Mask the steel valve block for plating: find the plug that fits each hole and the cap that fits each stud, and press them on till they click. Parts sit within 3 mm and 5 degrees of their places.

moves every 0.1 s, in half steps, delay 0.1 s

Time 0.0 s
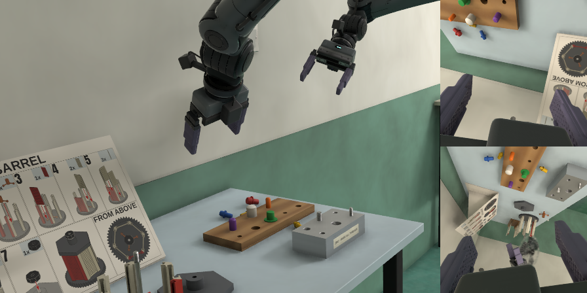C512 R564547623446565446584537461094e666486630 L492557518481578559418521447094e537471416

hold
B499500504
B496499516
B491498531
B487497545
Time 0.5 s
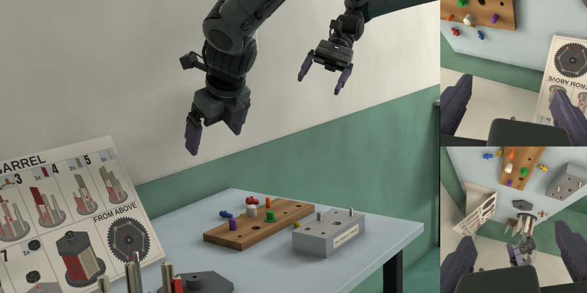C512 R560547620449565444586537465094e662486631 L493557511478578558421521443094e544471411

B484497556
B482496564
B481496569
B481495570
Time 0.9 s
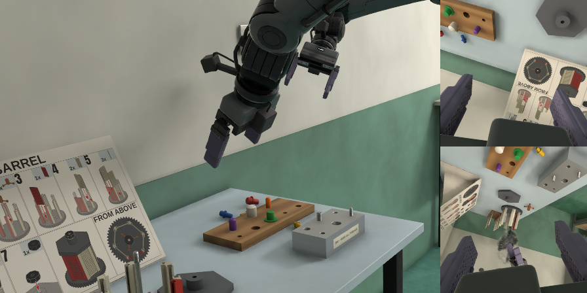C512 R549547602461565435591537482094e647486633 L504557483468578553433521429094e573471395

B482495567
B483496561
B486497551
B489498539
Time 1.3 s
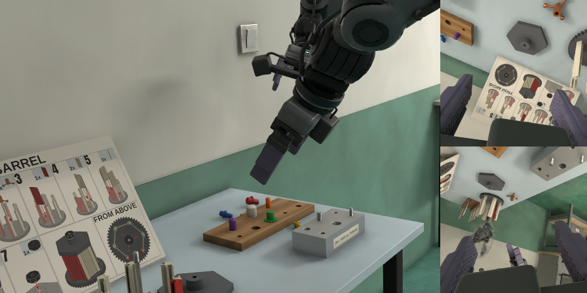C512 R542547584474565429593537499094e632486632 L520557458458578546448521417094e604471385

B493499525
B497500510
hold
hold
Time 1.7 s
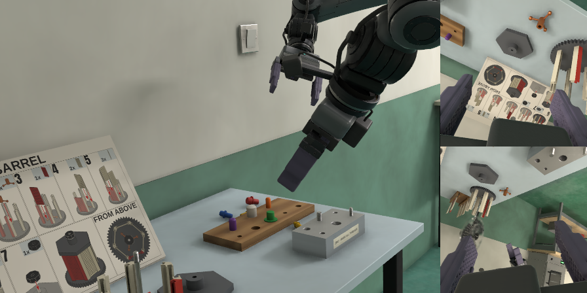C512 R540547579477565428593537504094e628486632 L524557453456578544451521415094e612471383

hold
hold
R498502499509500512460 L494496523507484491460
R494504498519500528460 L488490549514466478460
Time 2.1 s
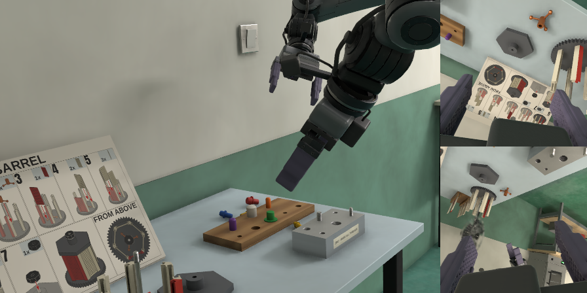C512 R540547579474566429591540504094e630486632 L523557454456578544456524413094e611472384

R493506499527502537460 L484488569521452470460
R490508497532504540500 L481486576524444466500
R490508497538506540460 L480484581524440466500
R488506499542508538469 L479484582524438466460e481570576
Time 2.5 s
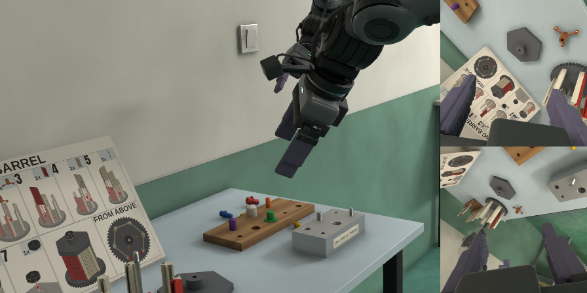C512 R538549578453570446576563515051e642488632 L519554471458581540502545411071e608486395

R490508497543510533500 L479484582524438466473e481568586
R490508497545512527500 L477484581523438467500e477562591
R491510495546516518500 L477484581523438467500e475556597
R492510497547518511500 L479486582525436468500e477550604
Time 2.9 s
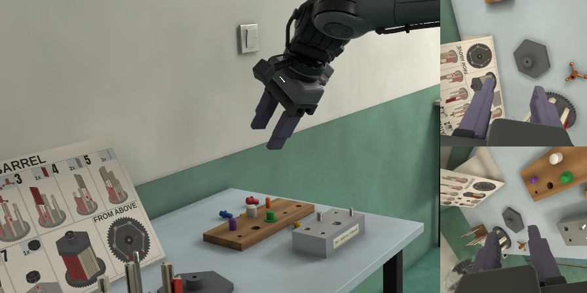C512 R536550578435571475564570532034e651491628 L514550489460584537553554434044e602500416

R495512496547520501500 L479484582523436470500e482544610
R499514494545522492500 L480486581522436469500e486534616
R500514490539520480500 L477484581521434470500e487524617
R501516488530518468500 L479484582521434470500
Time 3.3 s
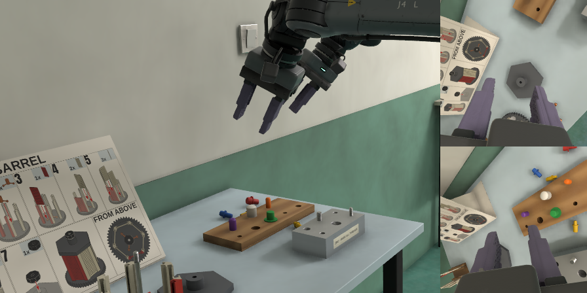C512 R536553576438578509573554542034e646497620 L509547507463587533587545479044e598508441

R501518486519516459500 L479484582522434472500
R505516481510514455500 L480484581521434473500
R506516477498508453500 L481484579520434475500
R506516477488504453500 L480484581518434476500
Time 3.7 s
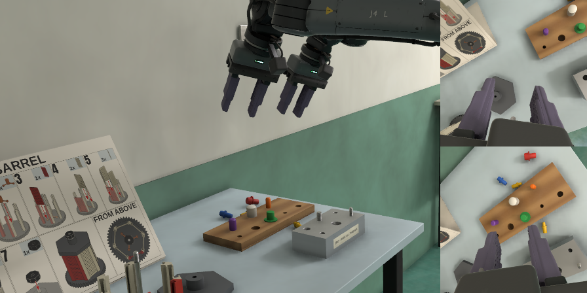C512 R536557573467592521589523539034e636506601 L504544525466589529591525532044e594508460

R507518475480500454500 L480484581518434476500
R506514477475498460500 L480484578518436476500
R506512479477498472500 L482486565515446481500
R504508482482498481500 L489490547510460487500
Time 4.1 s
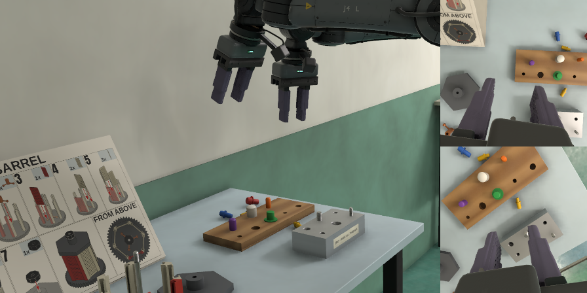C512 R538560567497600503593501538034e630509576 L499540543468591525566502575044e586504472

R503504490490498490500 L494496523505478494500
R500500497
hold
hold
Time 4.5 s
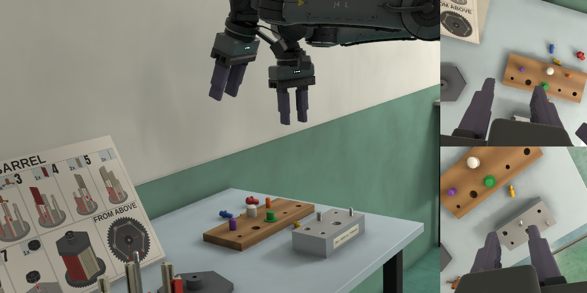C512 R538561566500600500592500538034e628509572 L499540545468592525561500579044e585503474

L500500500
hold
R500502500 L500502500
R500510500e501510498 L500510500e501512498
R500520500e500522497 L500520500e501524498
R501530498e501532498 L500530500e501534498
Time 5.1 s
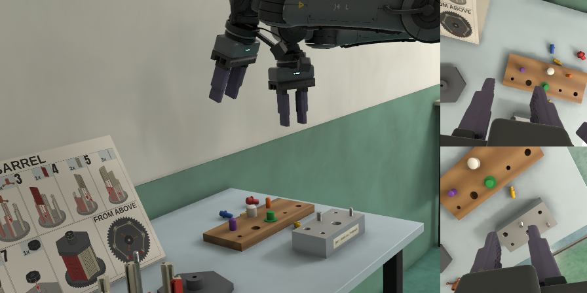C512 R538564566500600500592500538034e628511572 L499543545468592525561500579044e585505474

R500538500e500538500 L500538500e501538498
R500548500e502540501 L500548500e500542497
R500552500e502542501 L502552501e501542496
R500546500e500542500 L500546500e501542498
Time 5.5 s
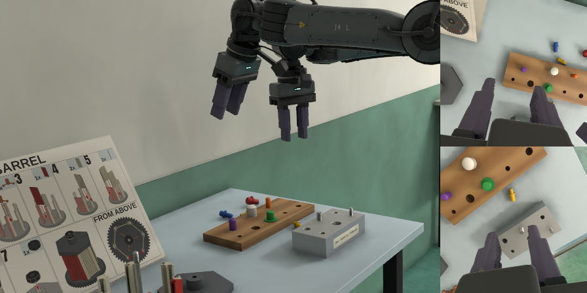C512 R538573566500600500592500538034e628520572 L499553545468592525561500579044e585514474

R500540500e500542500 L500540500e501542498
R500542500e500542500 L500542500e501542498
R500542500e501542498 L500540500e501542498
R500540500e501542498 L500540500e500542500
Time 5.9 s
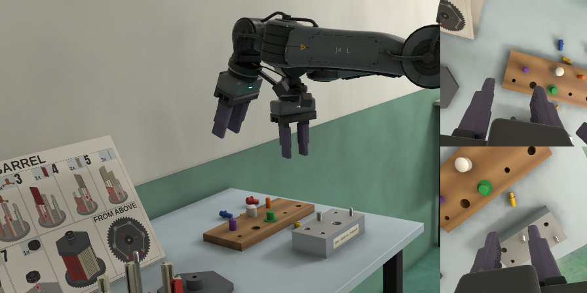C512 R538583566500600500592500538034e628529572 L499562545468592525561500579044e585523473

R500540500e500542500 L500540500e500542500
R500542500e500542500 L500542500e501542498
R500544500e500542500 L500542500e501542498
R500542500e500542500 L500542500e501542498
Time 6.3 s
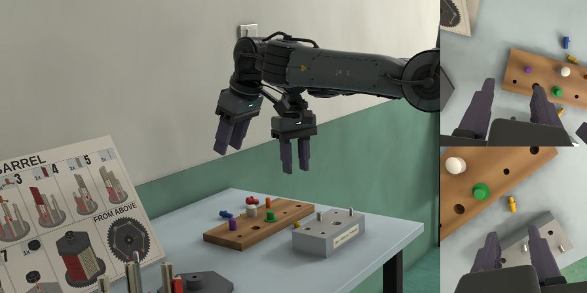C512 R538593566500600500592500538034e628539572 L499573545468592525561500579044e585533473

R500540500e500542500 L500540500e501542498
R500542500e500542500 L500542500e501542498
R500540500e500542500 L500540500e500542500
R500540500e500542500 L500542500e501542498
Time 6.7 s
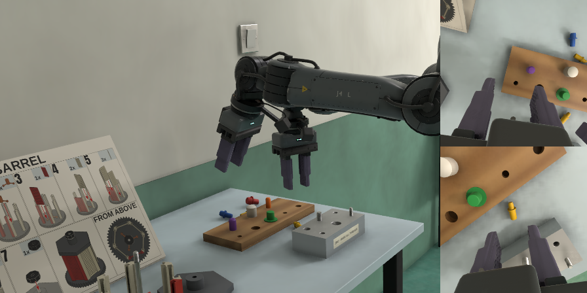C512 R538601566500600500592500538034e628548572 L499581545468592525561500579044e585542473

R500542500e500542500 L499542502e501542498
R500544500e500542500 L500542500e501542498
R500538500e501542498 L500538500e502542501
R500530500e501542498 L500530500e502542501
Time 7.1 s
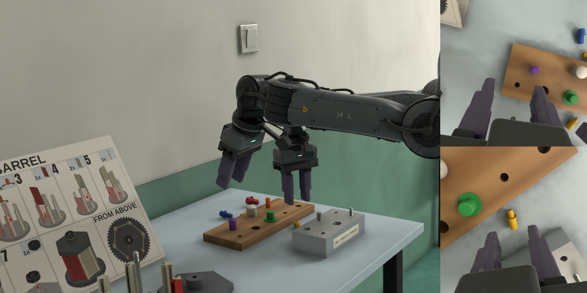C512 R538610566500600500592500538034e628557572 L499590545468592525561500579044e585551474

R500520500e501530498 L500520500e502530501
Re500512500 Le500514500
hold
hold
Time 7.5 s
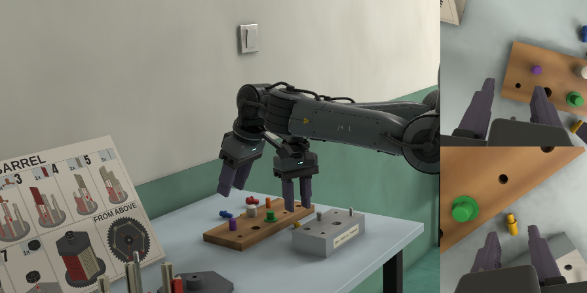C512 R538613566500600500592500538034e628561572 L499592545468592525561500579044e585555474

hold
R500512500498500499492
R498522499
R500524497
R500524497
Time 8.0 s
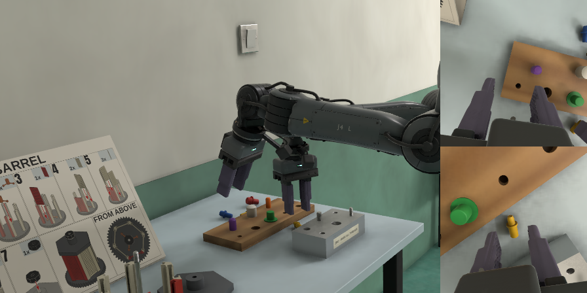C512 R538616566501600500592499538027e628561572 L499592545468592525561500579044e585555474

R498528499
R498532499
R500532500
R500528500
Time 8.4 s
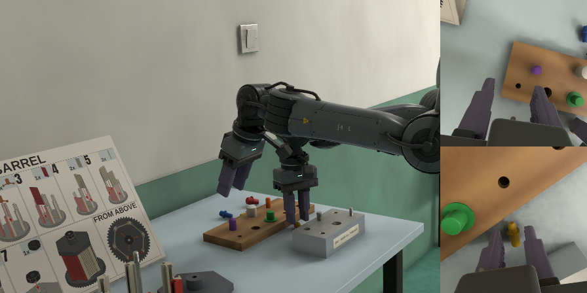C512 R538622566501600500592499538026e627561573 L499592545468592525561500579044e585555474

R500518500
hold
hold
R500504500500500500474
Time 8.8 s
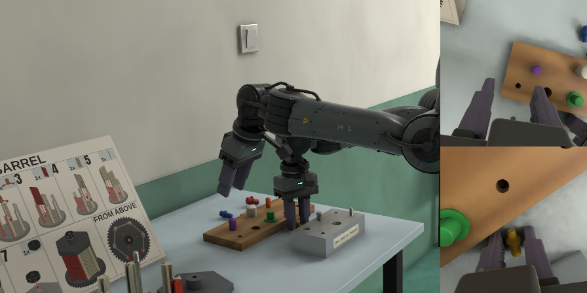C512 R538625566500600500592500538026e627561573 L499592545468592525561500579044e585555474

hold
hold
hold
hold
hold
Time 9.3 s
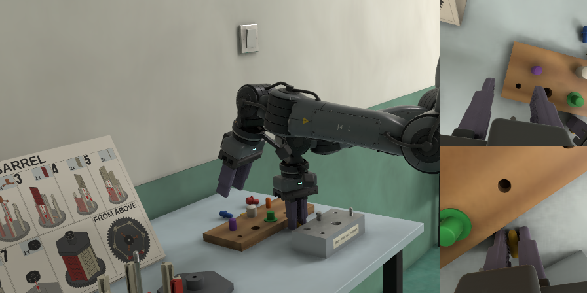C512 R537625566500600500592500538014e627561573 L498592545468592525561500579044e585555474

R506502492
R510498480
R512498471
R509502469
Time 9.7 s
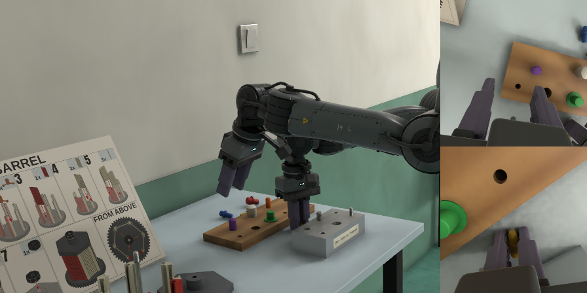C512 R539625562501600500592499538014e629561572 L499592545468592525561500579044e585555474

R504504478
hold
R502502494
hold
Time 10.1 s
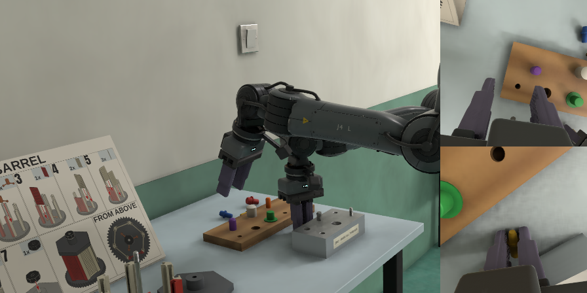C512 R540625560500600500592500538014e629561572 L499592545468592525561500579044e585555474

hold
hold
R501502498498500499512
hold
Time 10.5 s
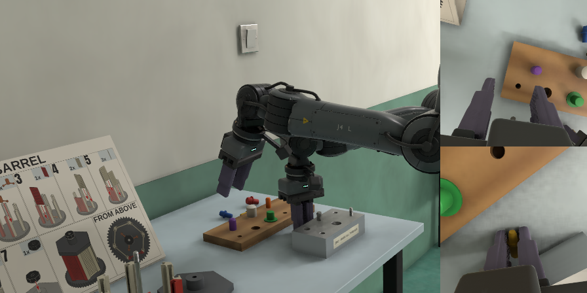C512 R540625560501600500593499538014e629561572 L499592545468592525561500579044e585555474

hold
hold
hold
L498500499
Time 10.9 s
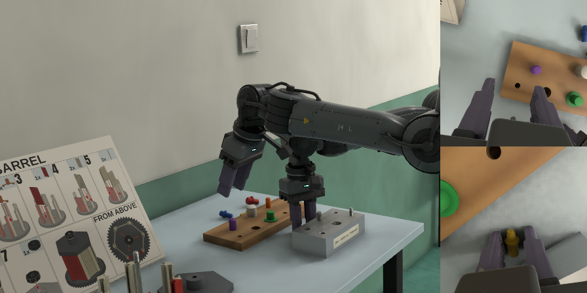C512 R540625560501600500593499538026e629561572 L499592545468592525561500579044e585555474

R497500498499498502500
R498480499
R502460501500494500500
R502466504500470503500
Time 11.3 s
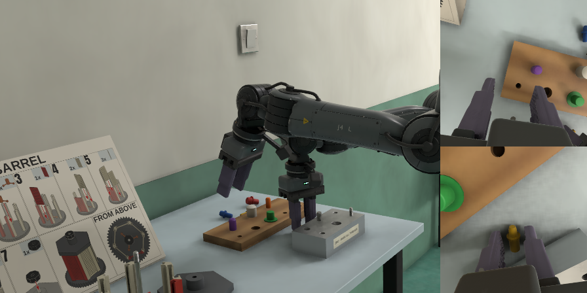C512 R540621559500600499592500540026e630562571 L499592545468592525561500579044e585555474

R502484504500444503500
R506490505502430501500
R508490506503426500500
R509490507502424497500
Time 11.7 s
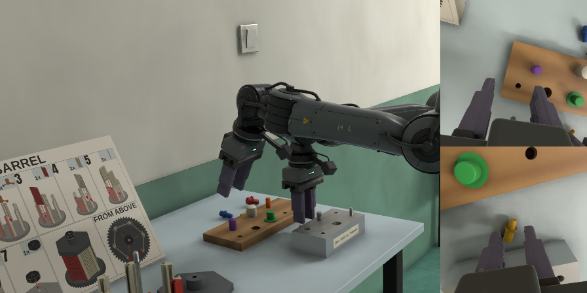C512 R542617561499600501555500583026e631562571 L499592545468592525561500579044e585555474

R511490509501424496500
R512490507501424496500
R512490507501424496500
R511490506502426497500
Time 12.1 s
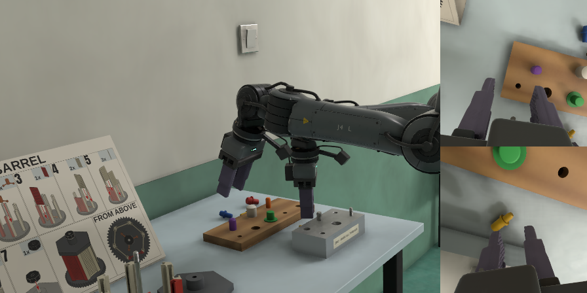C512 R544615563501600502500498600026e631562569 L499592545468592525561500579044e585555474

R508490506501426498500
R507492508500424500500
R502492504500424503500
R498492503501426506500
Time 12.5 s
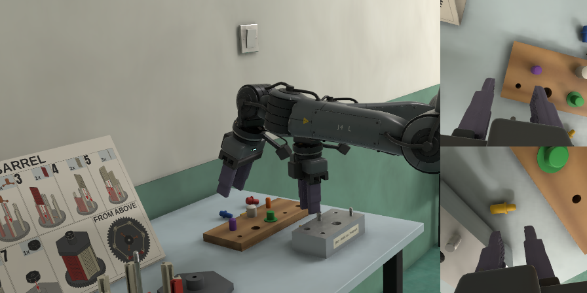C512 R545613564499600503451497587026e631562568 L499592545468592525561500579044e585555474

R493492502501428508500
R492494501503428512500
R490494500505428514500
R490496500508428516500
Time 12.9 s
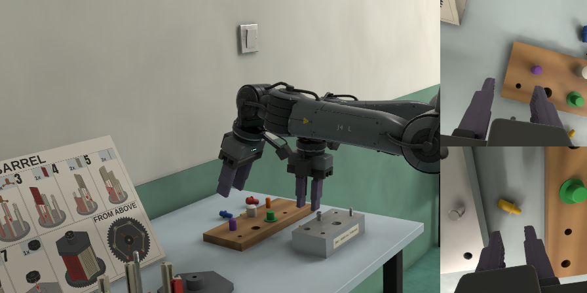C512 R543612564489599502413489547026e631562571 L499592545468592525561500579044e585555474

R487496500509428517500
R488496503512430514500
R487496500515430514500
R490498500516430512500
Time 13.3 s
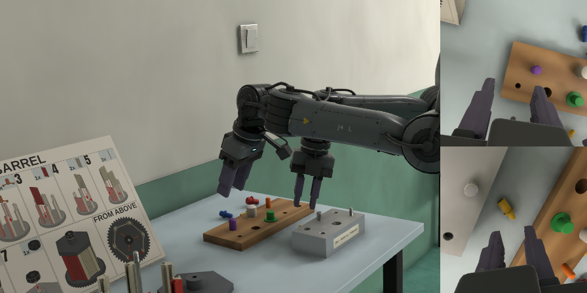C512 R541611564476597502403476493026e630560589 L499592545468592525561500579044e585555474

R496504502515436509500
R498520503509460505500
R498534503503484502500
R499526502
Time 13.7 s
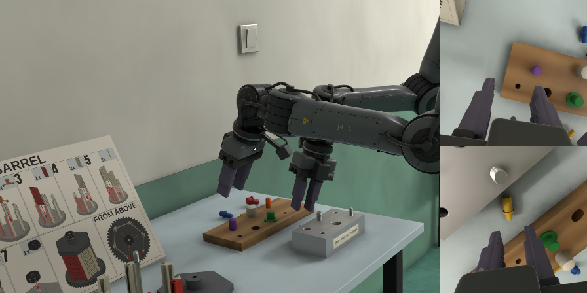C512 R540615564471596501412474461026e627555605 L499592545468592525561500579044e585555474

hold
hold
hold
R500508500500508500494
R497518500500514500500
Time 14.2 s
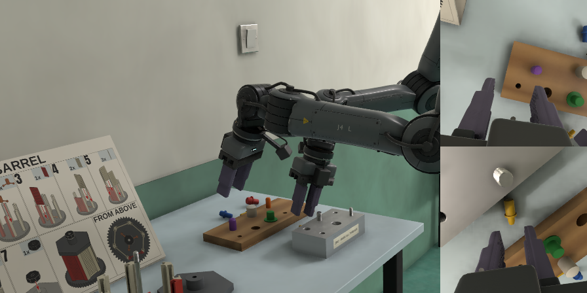C512 R540616564470596501412473461026e627555607 L499592545468592525561500579044e585555474

R496526499500512500500
R493528499
R493526499
R494522501
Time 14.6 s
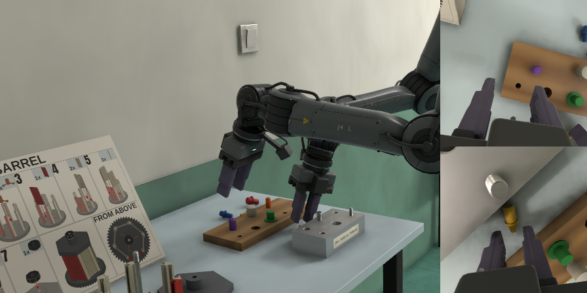C512 R539622564471596503409474467020e626554608 L499592545468592525561500579044e585555474

R497512500
hold
hold
R500506500500500500480 L500500500500500500480
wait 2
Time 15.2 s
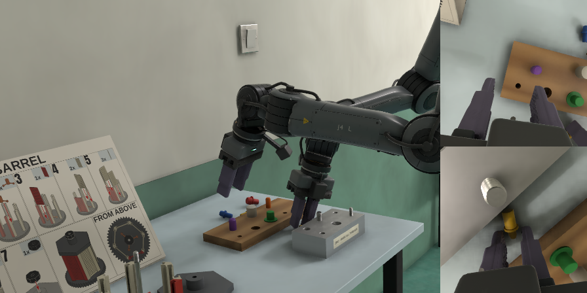C512 R538623564471596503409474468020e625554607 L499592545468592525561500579044e585555474

hold
hold
hold
hold
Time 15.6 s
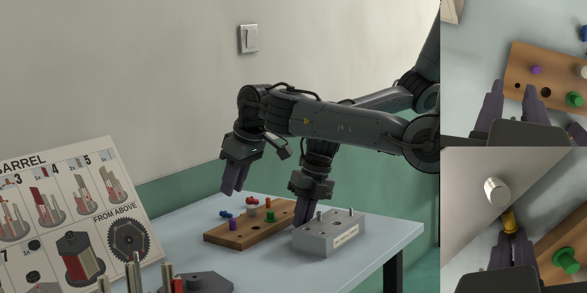C512 R538624564471596503409474467008e625554608 L499592545468592525561500579024e585555474

hold
R498494499 L501496498504494505500
R498480499499502502500 L507492498513486513500
R500470497490504503500 L514490495522478520500
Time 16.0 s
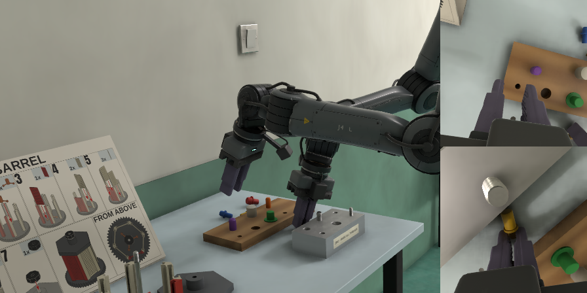C512 R538623564471596503409473468008e626554607 L499592545465590526558500581024e586557470

R501468496476508504500 L521486496528472527500
R498466493468512505500 L524480496533472529500
R495466491462516506500e531512486 L525478497538476530500
R489466489459516506500 L531478496544480524500
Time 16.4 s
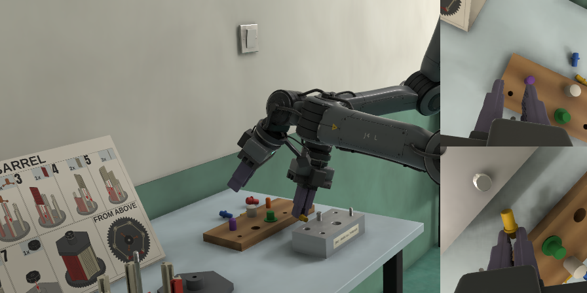C512 R538615563467594487408465480008e632556606 L503588544442574535542491590024e591560452

R481466488459516506500 L539478495548488517500
R473466489461516508500 L541480496549498503500
R467466487459516506500 L536484495544510486500e554502461
R461466485459516506500 L536492495538518471500e526498470
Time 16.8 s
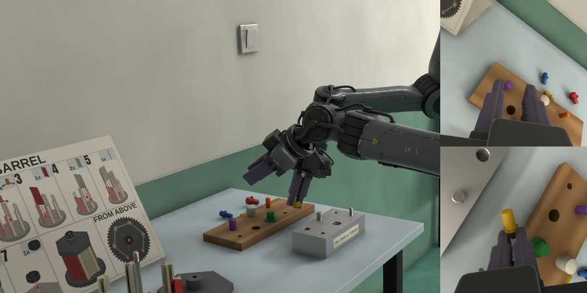C512 R533607560459583461409459507008e634557603 L513583543437553556538458582024e605562442

R455464486461518505500 L532498497531522463500
R459464488464516505500 L532506502524520466500
R461460485465514506500 L529514512518514474500
R472466483474512505500 L521522522511508483500
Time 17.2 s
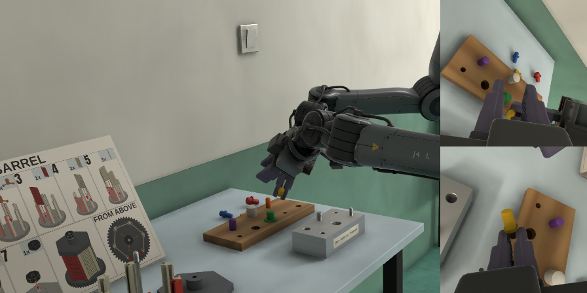C512 R524600557452570446412461527008e631558600 L519583544456552573536436568024e605561440

R485472481486506502500 L509528527
R495482484 L502522524
R498492493 L499510512
R500498497 L499502502
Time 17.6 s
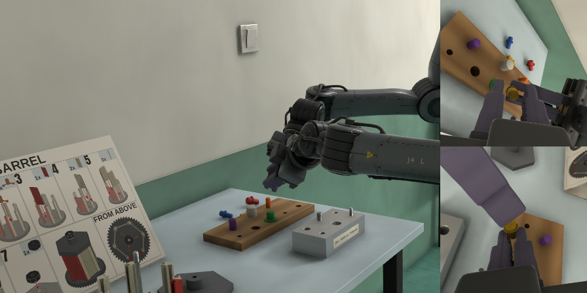C512 R521594553449564442414463534008e630558598 L521588549460552575534432565024e605562444

hold
hold
L499504504496496505476
L501506506492494507500
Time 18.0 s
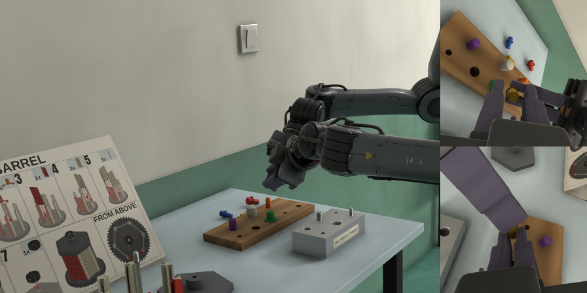C512 R521594553449564442414463534008e630558598 L521589549458553574535434566024e605562444

L504504505494496505500
hold
hold
hold
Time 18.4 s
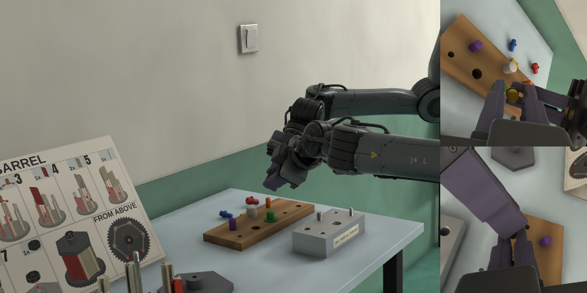C512 R521594553449564442414463534008e630558598 L521589550456554572535436569011e606562444

hold
hold
R500500500500500500523
hold
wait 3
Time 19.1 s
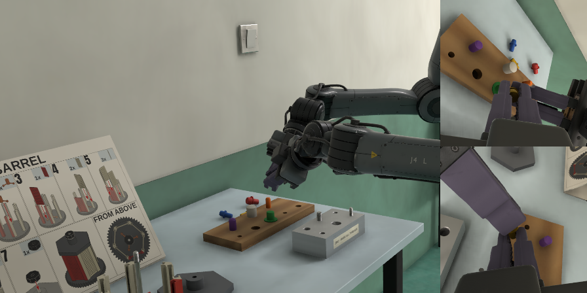C512 R521594553449564442414463534010e630558598 L521589550456554572535436569010e606562445

hold
hold
hold
R502504514498502499500 L505498496497500500500
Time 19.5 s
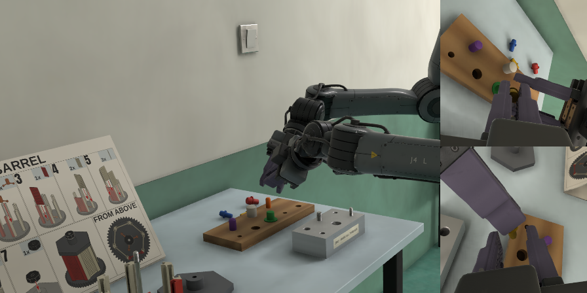C512 R521594553449564442414463534030e630558598 L521589550456554572535436569010e606562444

R505512536498506496500 L513494493493504502500
R504516546492518484500e506500502 L525500497485510506500
R501512541482538468500 L541510506473518509500
R497510533475552460500 L551518512465522513500
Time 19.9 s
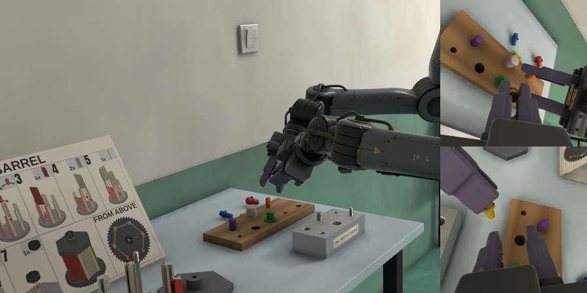C512 R522597562449566445416477550030e631558598 L527590550459561568543447573010e606562443

R494508533475556458500 L556520513465526513500
R493508535474558459500 L557520514464528510500
R491506534474560462500 L555520515464528510500
R494508533474560462500 L555518515465530509500
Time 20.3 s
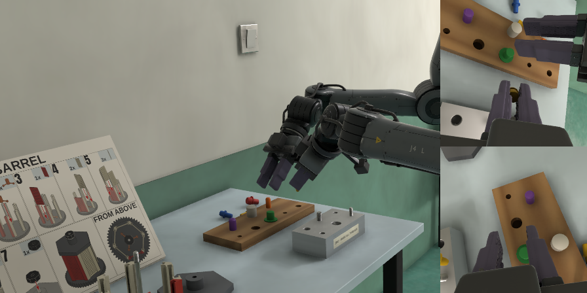C512 R520599570449573456451517585030e630559593 L541594553467576555564475573010e601561443

R494508533474560465500e485504468 L557520514467532507500
R493508535473562466500 L557520514468534505500
R494508533475564468500 L557518514468534505500
R493506535476564469500 L552522515471532505500
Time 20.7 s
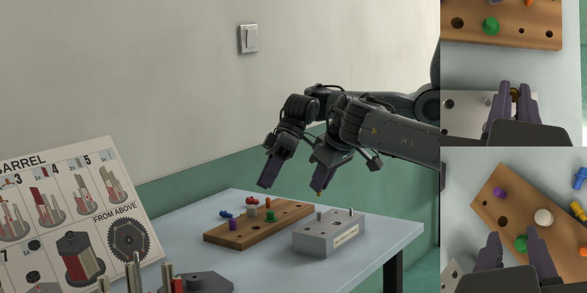C512 R518600577450579465502541591030e627560586 L554599557476587543582494558010e597561450

R494506533475566470500 L541526512476528502500
R494506533475566473500 L528528509483520499500
R494508533476566476500 L515532507
R493508535476568479500 L505524504497502500500
